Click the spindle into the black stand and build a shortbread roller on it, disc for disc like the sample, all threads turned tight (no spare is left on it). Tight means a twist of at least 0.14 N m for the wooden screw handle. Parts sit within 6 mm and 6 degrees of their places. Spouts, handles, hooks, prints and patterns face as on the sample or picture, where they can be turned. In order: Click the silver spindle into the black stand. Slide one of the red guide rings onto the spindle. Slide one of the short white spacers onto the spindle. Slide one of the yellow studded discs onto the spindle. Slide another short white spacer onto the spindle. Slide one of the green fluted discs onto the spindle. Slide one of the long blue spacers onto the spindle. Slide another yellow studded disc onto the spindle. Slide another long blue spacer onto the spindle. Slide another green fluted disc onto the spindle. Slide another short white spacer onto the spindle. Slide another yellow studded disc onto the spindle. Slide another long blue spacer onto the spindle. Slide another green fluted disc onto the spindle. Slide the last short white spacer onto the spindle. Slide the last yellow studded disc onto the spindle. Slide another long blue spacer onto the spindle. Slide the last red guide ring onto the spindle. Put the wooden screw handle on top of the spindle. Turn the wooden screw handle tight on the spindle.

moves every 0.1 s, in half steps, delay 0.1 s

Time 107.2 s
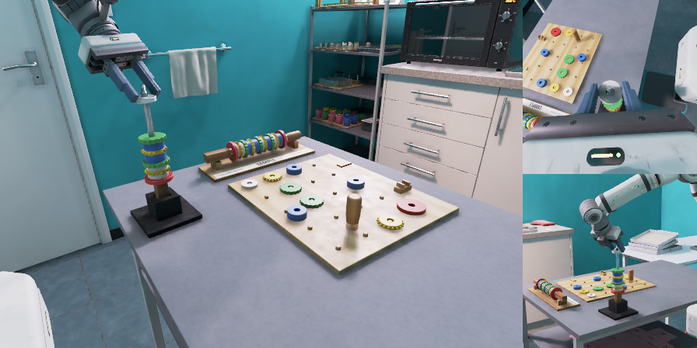C525 R444529405558570459442500418040e416451343

R499568501
R500550500
R500530500501500501510
R500512500501500501509
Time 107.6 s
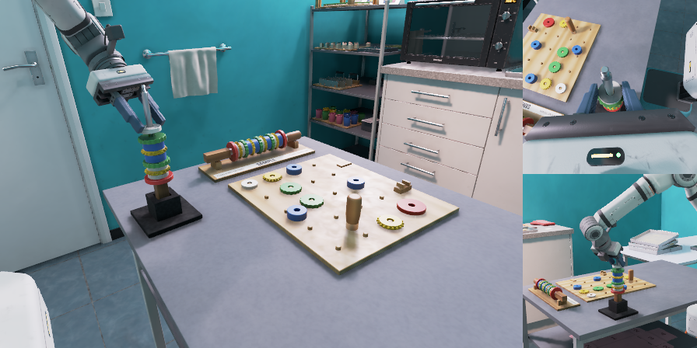C525 R444543405558570459443500418040e415454349

hold
hold
hold
hold
R492480506500500500512
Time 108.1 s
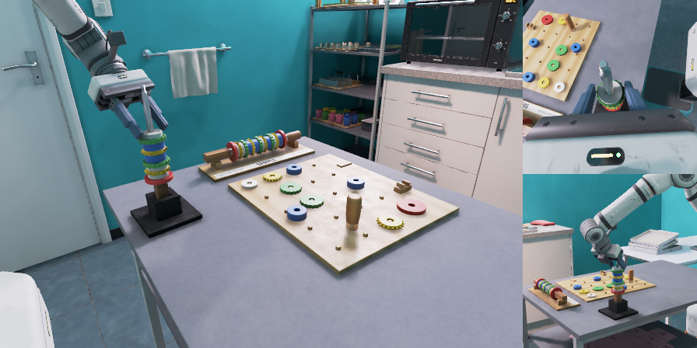C525 R444545405558571460443500418049e416455349

R484454512
R473424518
R466406523500502500500
R466396526500506500500
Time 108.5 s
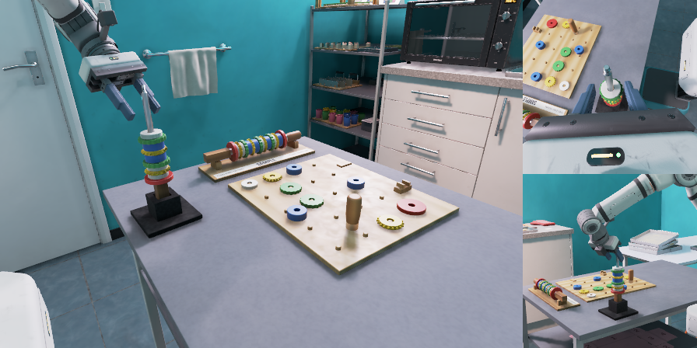C525 R440534408558571460442500418049e414453347

R472396526500508500500
R493404523499508499500
R519418517499510499500
R559450510500510500500
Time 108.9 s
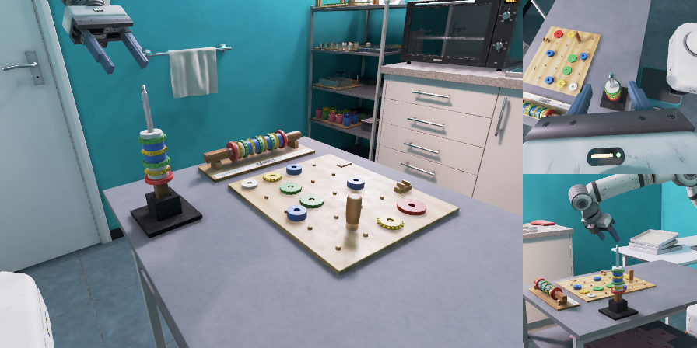C525 R436513413556571457438500421061e413453347

R589480500500510500500
R607506492500510500500
R610522489499512499500
R610528489499512499500
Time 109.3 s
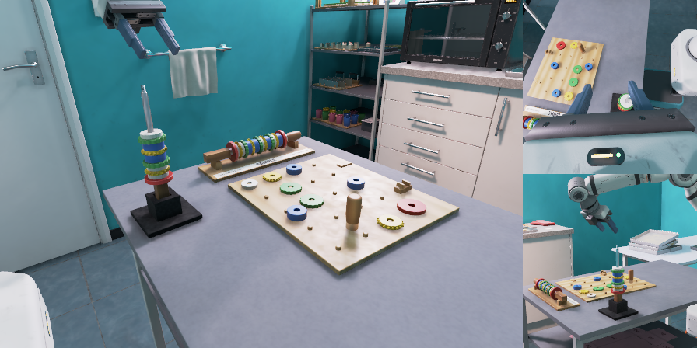C525 R454510413552571453432500426061e420454348

R610528489500512500500
R608528487500510500500
R608528487500510500500
R608528487500510500500
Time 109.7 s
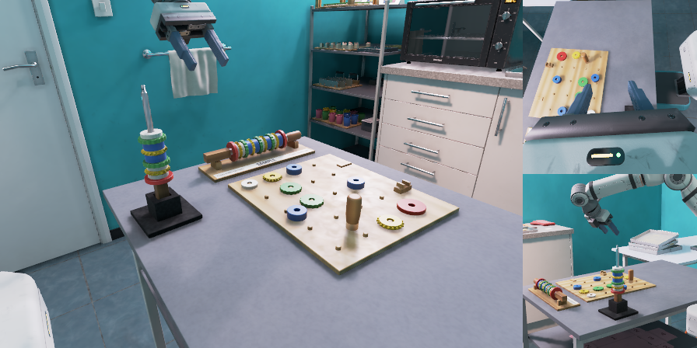C525 R477516411548571448426499432061e430457351

R608528487501512499500
R607528486501512499500
R608528487500510497500
R608530487499510499500
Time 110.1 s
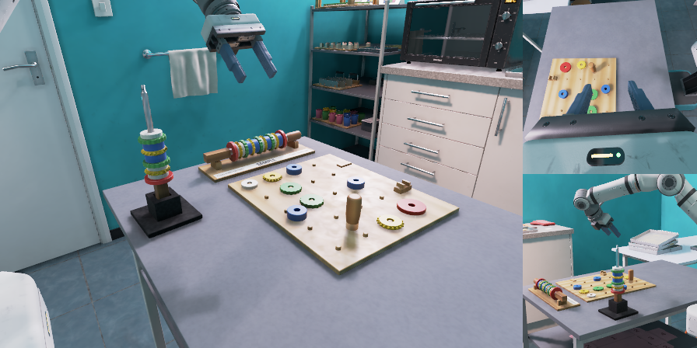C525 R499522408543571444421500439061e442462354

R607532486500510500500
R604536486500510500500
R601542483500510500500
R598552481500512500500
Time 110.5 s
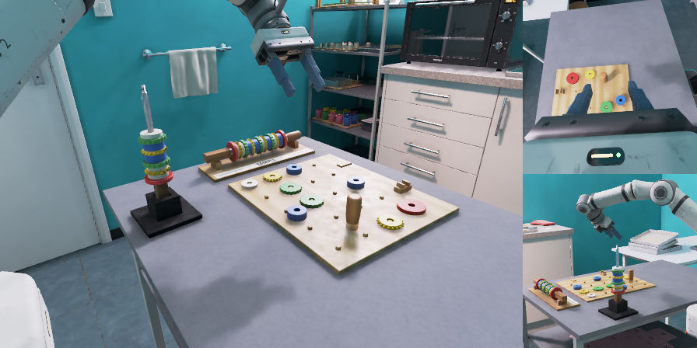C525 R524530406538571440416499446061e458475359

R595558478501512499500
R588566477500510497500
R581572476499510499500
R571580475500510500500
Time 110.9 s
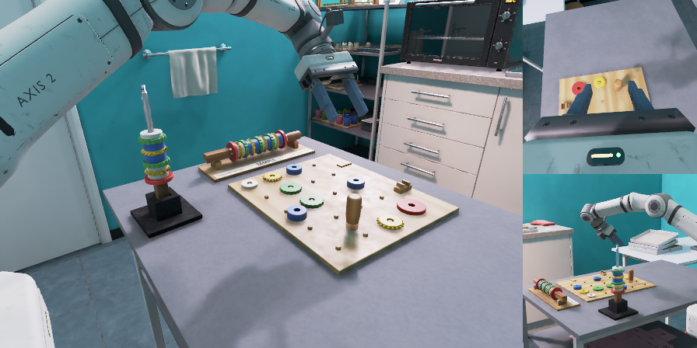C525 R541542402534571438412500452061e468486361

R565588473500512500500
R554592470501510499500
R545598471501510499500
R534598471500508500500
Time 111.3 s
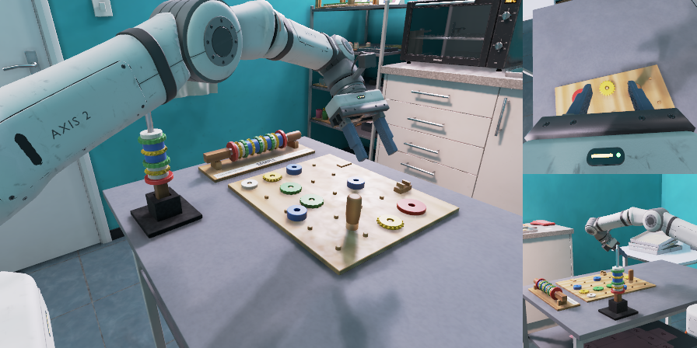C525 R553560396528571435409500459061e478502363

R527596473
R519576479500502500500
R509548484
R501524493
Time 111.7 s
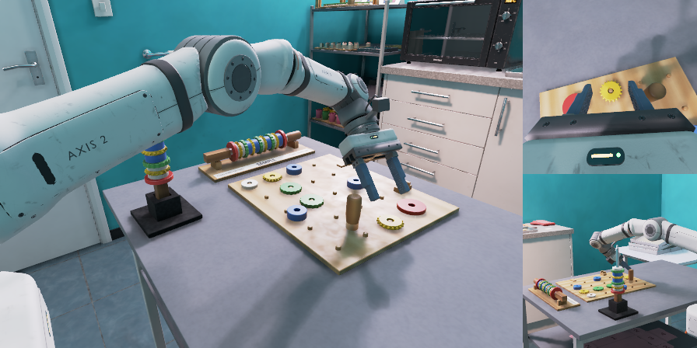C525 R559578391526571434407500463061e484513362

hold
hold
hold
hold
R504512493
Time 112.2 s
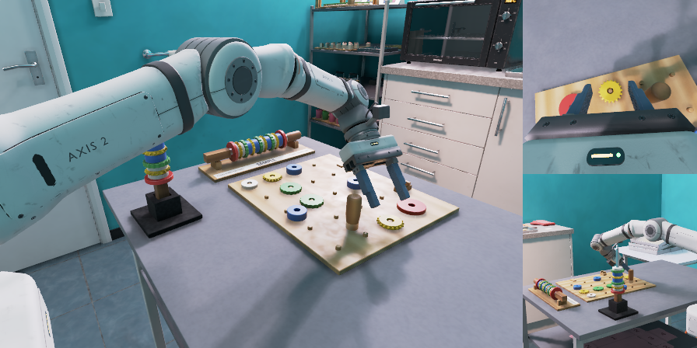C525 R559580391526571434407500463061e484513362

R506526487
R506536484
R504538490
R501532496
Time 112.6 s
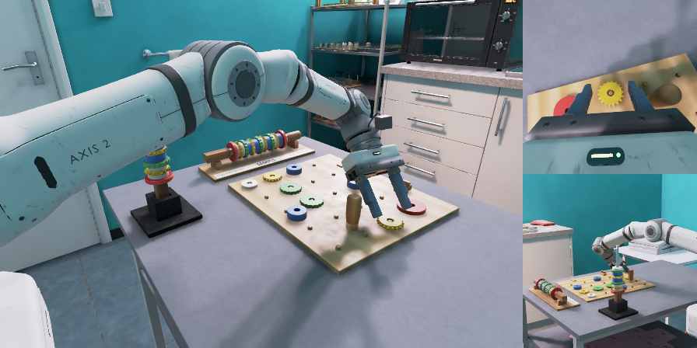C525 R560585389526571434407500463061e485514361

R500522497500500500460
R501508499500500500460
R500502497501500499460
R501500499500500500460
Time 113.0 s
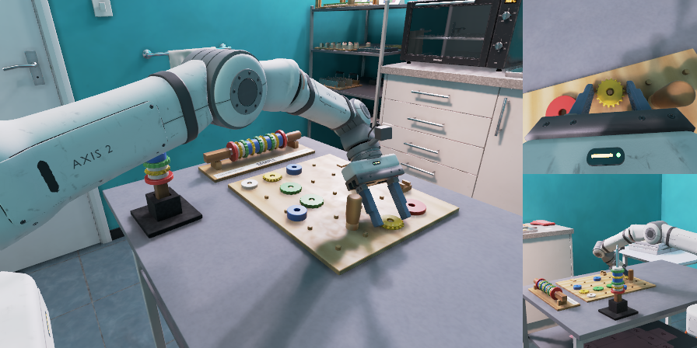C525 R560589388526571434407500463051e486517361

R499500499500500500490
R500500500500500500490
R500500500500500500490
hold
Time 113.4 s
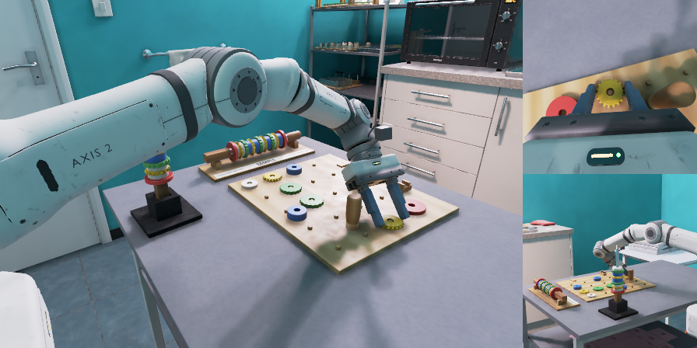C525 R560589388526571434407500463050e486517361

hold
hold
R500472500
R501442501
R506408503
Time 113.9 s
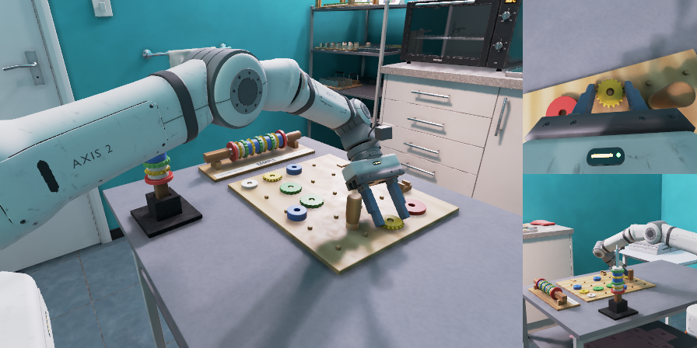C525 R560588388526571434407500463050e486516361

R507394501500498500500
R493386505500496500500
R469390507500494500500
R443402513500492500500
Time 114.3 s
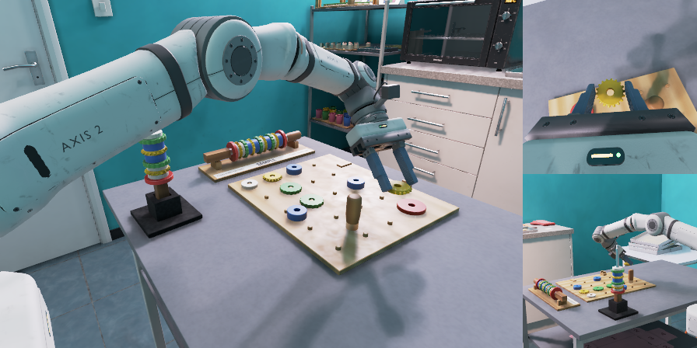C525 R561568389527571435408500462050e484505359

R423416514500490500500
R406432515500490500500
R399442517500490500500
R396448517500490500500
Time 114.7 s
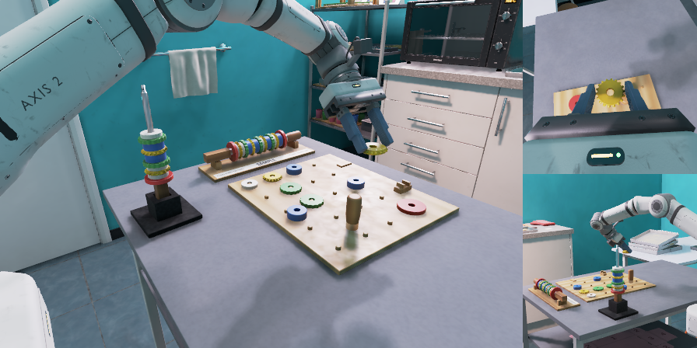C525 R546550391532571437411500455050e472484357

R395452515499490501500
R393452514499490501500
R395452515500490500500
R395452515500490500500
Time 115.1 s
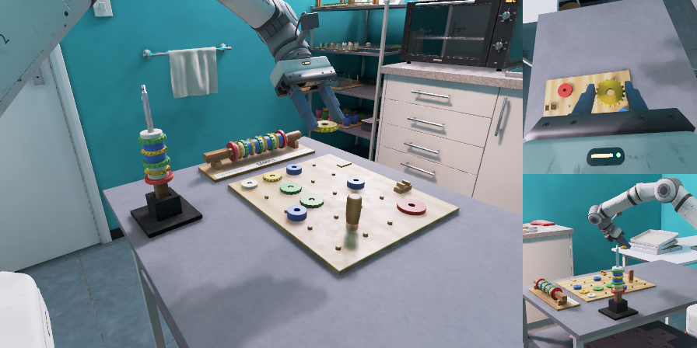C525 R524540394537571439414500448050e458469353

R395454515500490500500
R393454517499490501500
R393454517499490501500
R393456517501490501500
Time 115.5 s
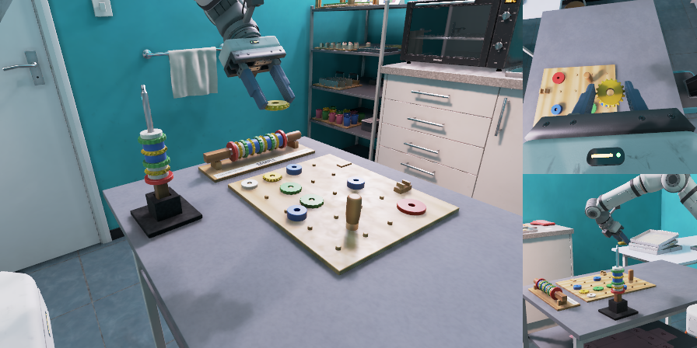C525 R502530397542570443419500442050e444459349

R392458516501490501500
R392462516500490500500
R390468517499490501500
R388476517499488501500
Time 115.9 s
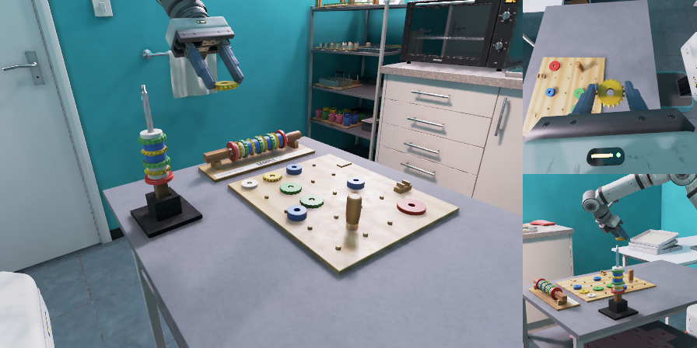C525 R480521400546571446424501436050e432453344

R385482517500490500500
R388492517500492500500
R395500518499494501500
R419504513
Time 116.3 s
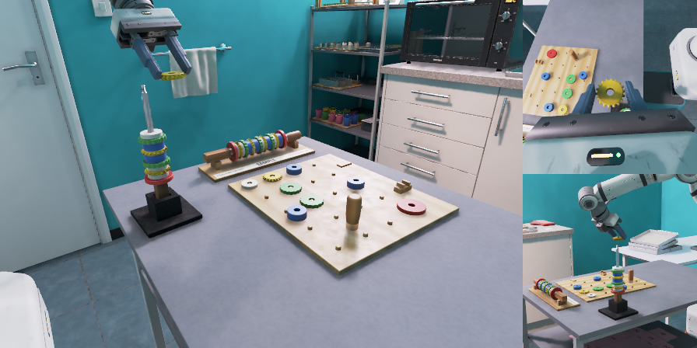C525 R456517403550571450429501430050e422451343

R445506510
R475506504501500501500
hold
hold
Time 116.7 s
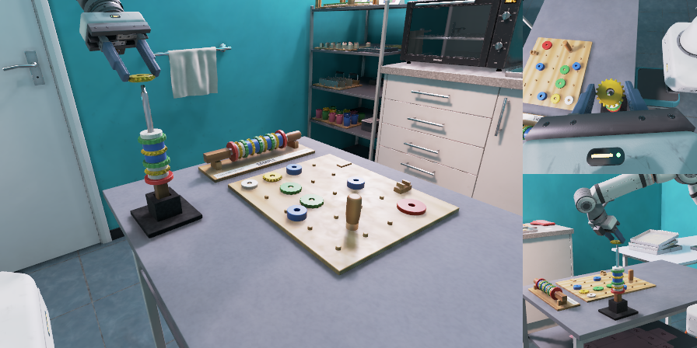C525 R443518405550571450430500429050e417451345

hold
R503506497
R504516496
R506524497
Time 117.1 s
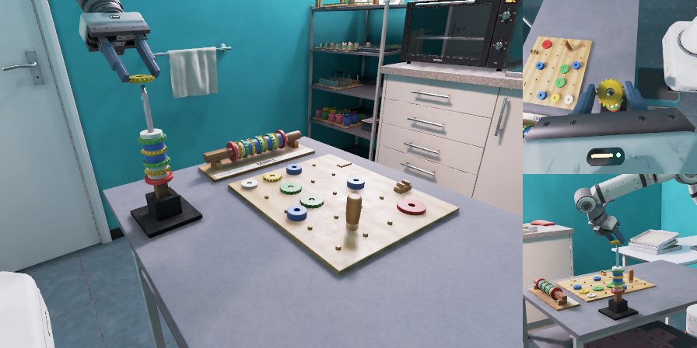C525 R444519405550571451430500429050e417451344

R503532500
R500544500
R500558500
R500572500
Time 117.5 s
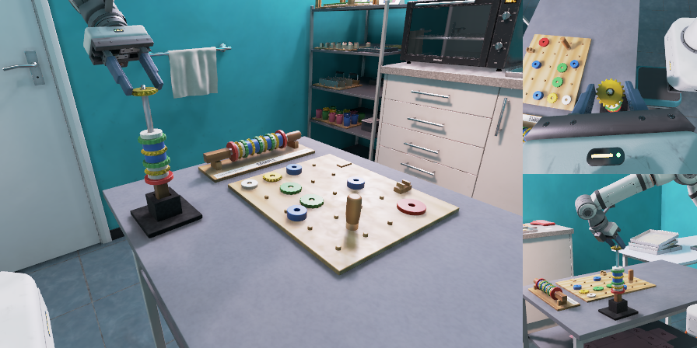C525 R444526404550571451430500429050e418452346

R500580500
R500564500
R499540501500500500510
R500518500500500500509
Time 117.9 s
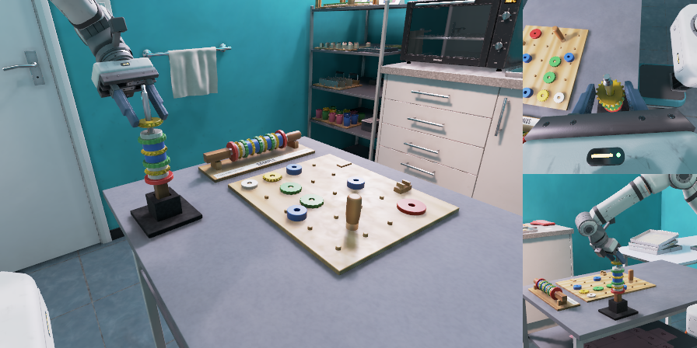C525 R444540404550571450430500429050e418456351

hold
hold
hold
hold
R484490515
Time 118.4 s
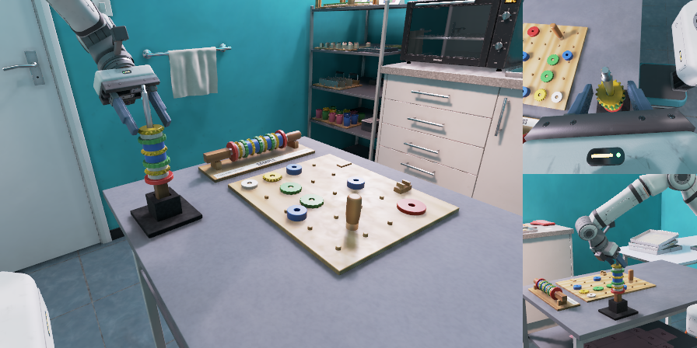C525 R444543404550571450430500429059e417457352

R469480531500500500492
R463474547500498500500
R473470554500496500500
R511468553500492500500
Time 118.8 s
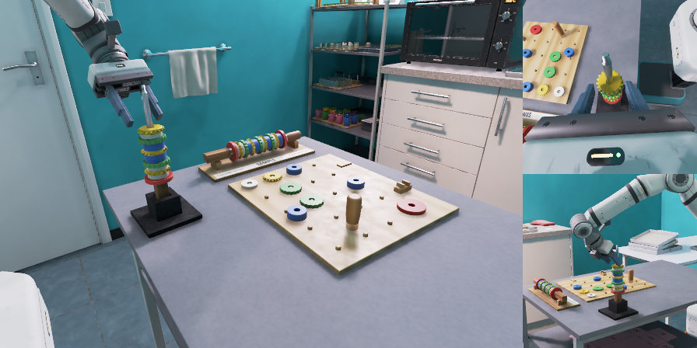C525 R439539410551571451430500428051e415459354

R555470547500486500500
R592478532500480500500
R609484523500478500500
R614490514501476499500
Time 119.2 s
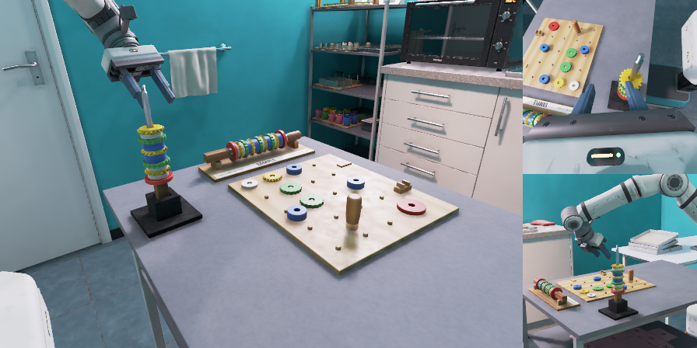C525 R448534420555571455437499422051e418462358

R615498510501476499500
R615510501501474499500
R612522496500474500500
R607536486500474500500
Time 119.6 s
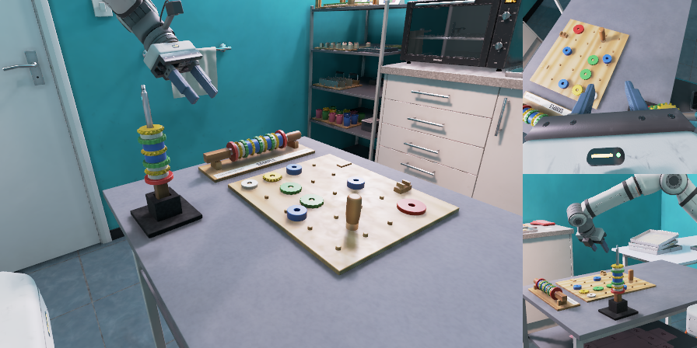C525 R471533422561571465451500413051e426460355

R599548479501476499500
R591560471501476499500
R580570465500476500500
R569578460500476500500
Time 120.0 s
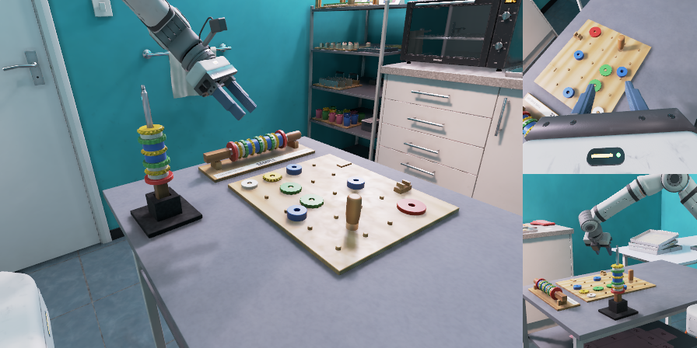C525 R492543419567571476467500406051e434459352

R559584456501474499500
R548588452501474499500
R543588450500476500500
R536588449500480500500
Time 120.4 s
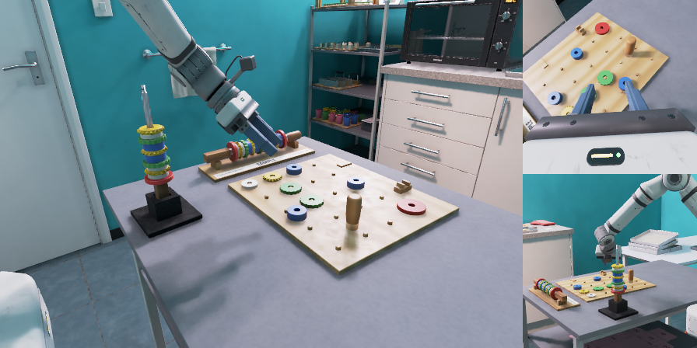C525 R507562409570571490486500401051e443459349

R530586452500484500500
R521566462500490500500
R513542477
R505520488
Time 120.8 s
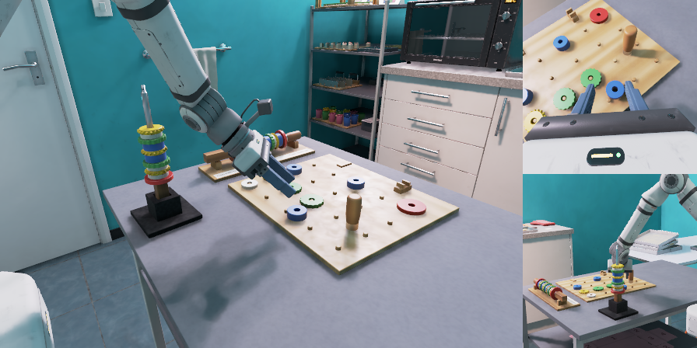C525 R512577401571571497496500400051e447461351

hold
hold
hold
hold
R508512500
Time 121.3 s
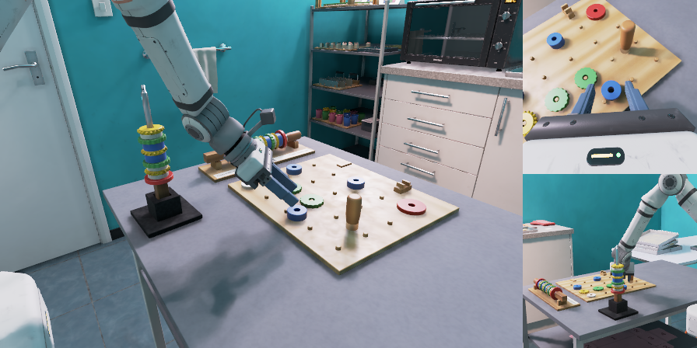C525 R513579399571571497496500400051e449462351

R515526498
R515538498
R510540498
R506532500
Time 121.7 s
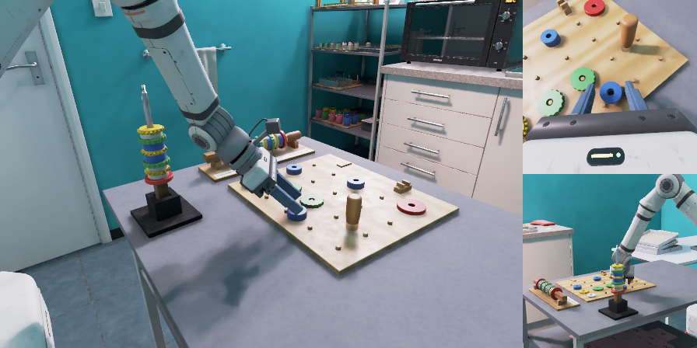C525 R515585399571571497496500400051e451465354

R503520500500500500460
R500508500500500500460
R500502500500498500460
R501500501500498500460
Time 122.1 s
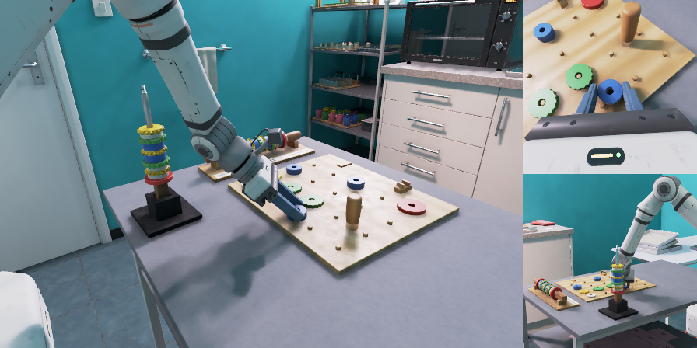C525 R516589399571571497496500400041e453468356

R501500499500500500490
R500500500500500500490
R500500500500500500490
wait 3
R500476500
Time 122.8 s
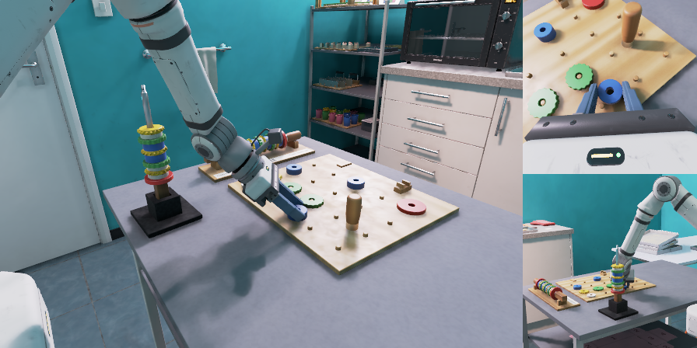C525 R516589399571571498497500400040e453468356

R497448500
R484416499500504500500
R472400501500510500500
R463392502500516500500
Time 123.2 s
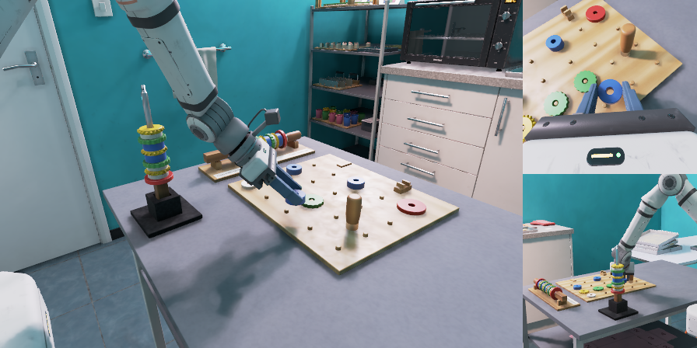C525 R514577399571571496495500400040e450463351

R458394502500518500500
R455396502500520500500
R451398504500520500500
R448400504499520501500
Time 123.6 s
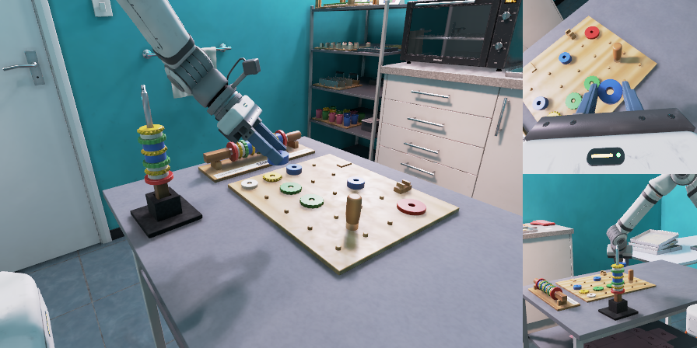C525 R505555400570571488482501402040e440453342

R446402503499520501500
R442404504500520500500
R437408505500518500500
R427416507500518500500
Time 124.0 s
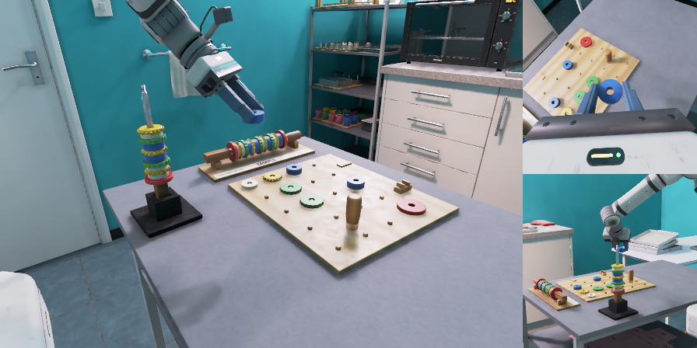C525 R493535400567571478468500405040e433447336

R417424509500520500500
R407438511499520499500
R400452512499520499500
R394468513500520500500
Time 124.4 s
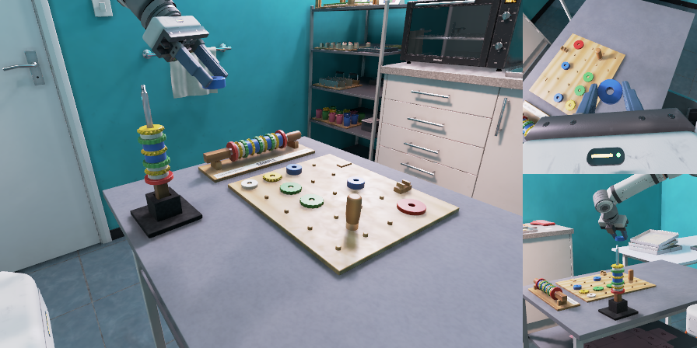C525 R475520402564571469456500410040e426445333

R392482513500520500500
R392496513499518501500
R397506512499514501500
R421510510500508500500
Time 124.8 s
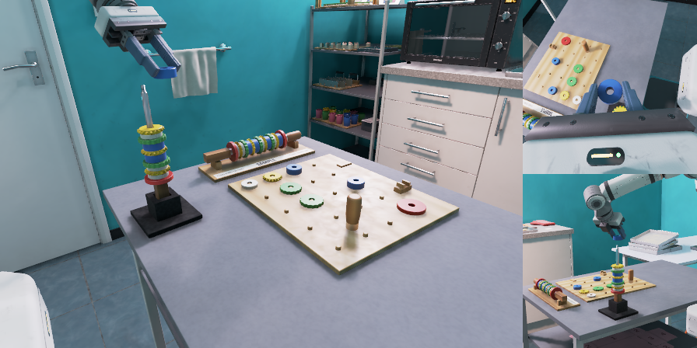C525 R453517404559571461445500417040e420447337

R448508507500504500500
R476506503
hold
R500500500
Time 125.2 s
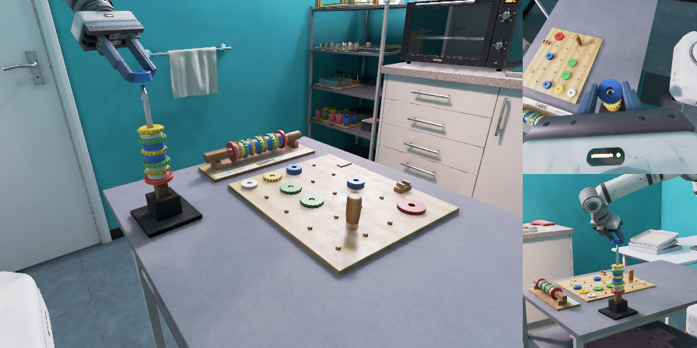C525 R443518405558571459443500418040e416449340

hold
R500502500
R503508500
R507514498
R504522498
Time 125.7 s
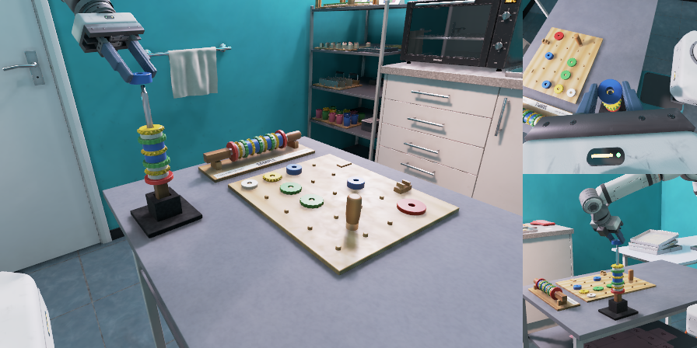C525 R444519405558571459443500418040e416449340

R501530499
R500540500
R500550500
R500564500
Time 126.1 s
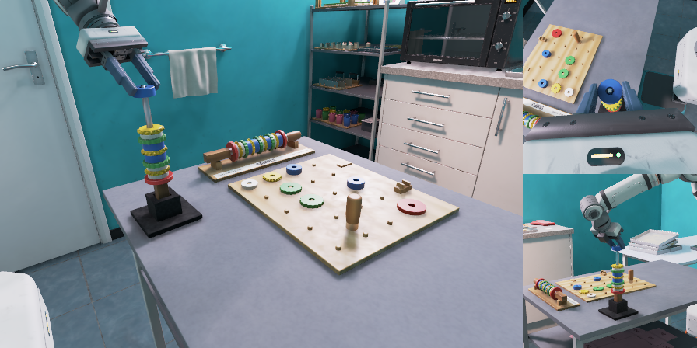C525 R444526405558571459443500418040e416450342

R499572501
R500560500
R500538500500500500510
R500516500501500501508
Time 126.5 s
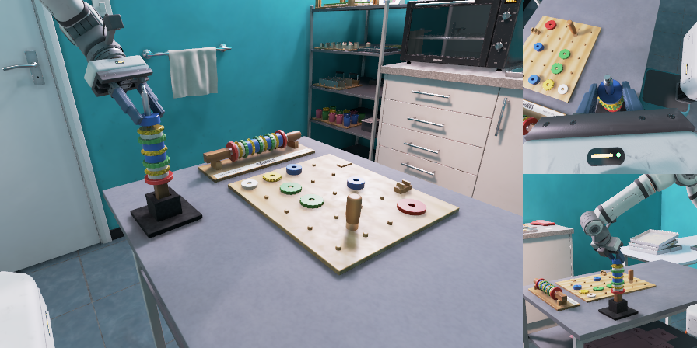C525 R444539405558571459443500418040e416453346

hold
hold
hold
hold
R496478502500500500515
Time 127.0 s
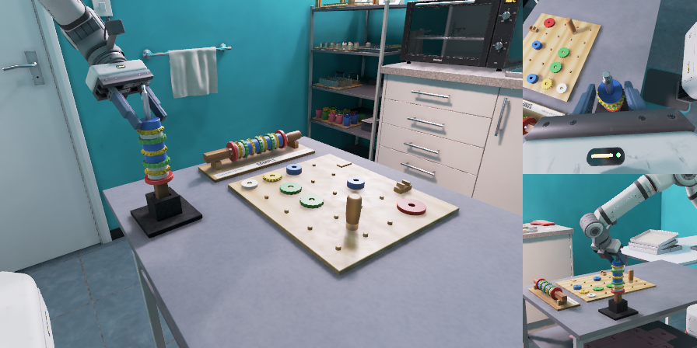C525 R444540405558571460443500418048e416453347

R493456505
R501440501
R517438496
R550444480
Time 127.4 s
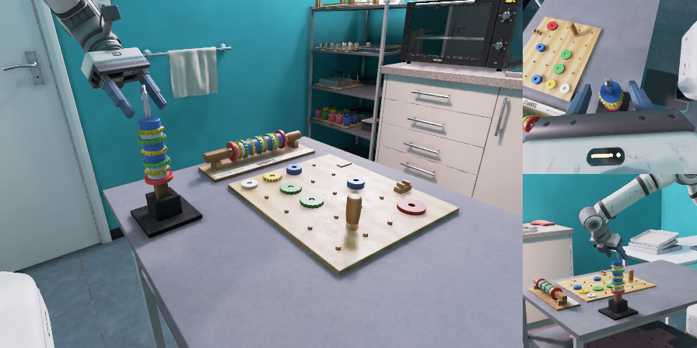C525 R444533405558571460443500418063e416452345

R578456468
R591472461499498499500
R587488466
R587516478
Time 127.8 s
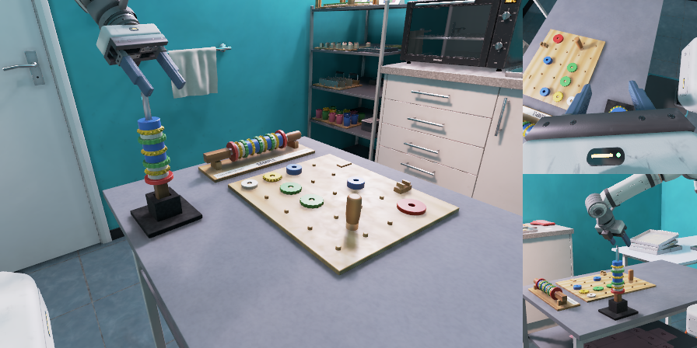C525 R458523400558571460443500418063e421447337

R590540492501498499500
R589560505
R584568514
R582574520500498500500
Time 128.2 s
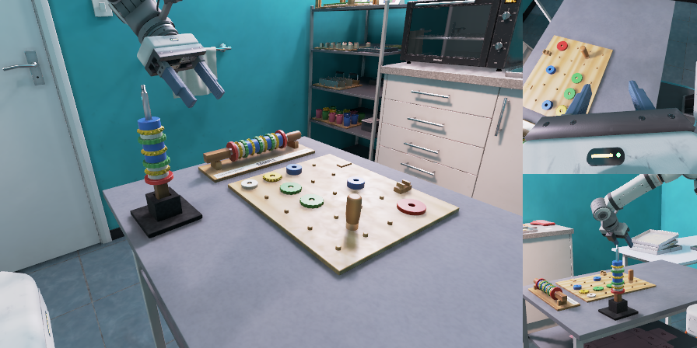C525 R476530398558571460444500417063e428448338

R580576521
R578578521500496500500
R573578523
R572580525
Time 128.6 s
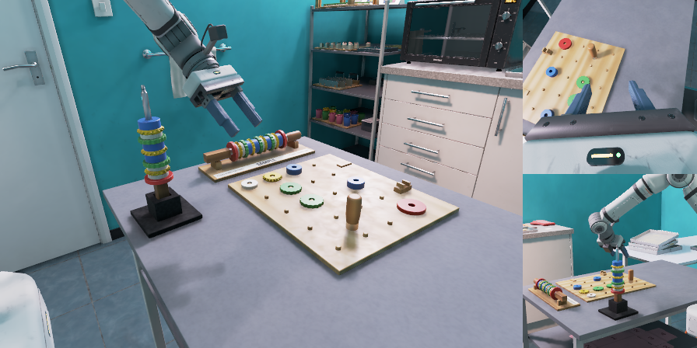C525 R492546402559571461445499417063e436456349

R574580526501498499500
R572582527
R571580526
R569578525500498500500
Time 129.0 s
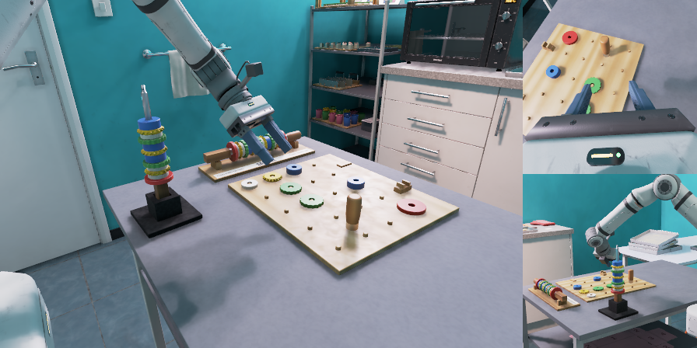C525 R508563408559571461446500416063e446468359

R565572524
R549556517501498499500
R532536512
R516516506
